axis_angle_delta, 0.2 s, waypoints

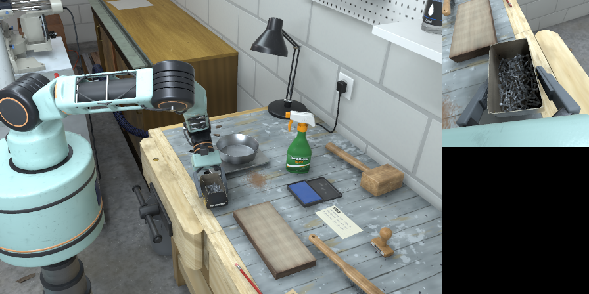R 494 -163 891, -9 -78 -61, -99 12 0, 72. Camera 97 -1148 1731, 33 78 -53, 92 -39 0

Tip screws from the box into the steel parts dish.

position: 0.5 0.8 4.6; rotation: -1.00 -0.08 -0.06 0.7; gripper: 6.2
